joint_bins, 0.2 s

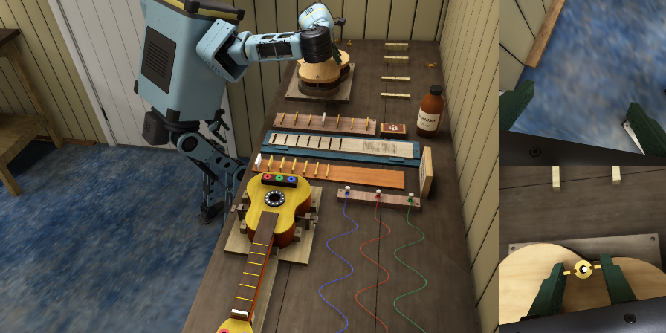R joints 146 69 -119 126 -110 89 100, 467 -394 1011, 35 -34 -87, -69 -72 0, 41. L joints 25 3 26 25 -111 35 49, 260 272 361, 38 -36 -85, -70 -72 -1, 110. Torso joints 424. Base. Camera -680 -1447 1825, 40 63 -66, 79 -60 -10

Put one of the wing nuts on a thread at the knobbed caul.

124 128 127 128 123 125 130 73 128 128 128 128 128 128 128 255 128 128 128 128
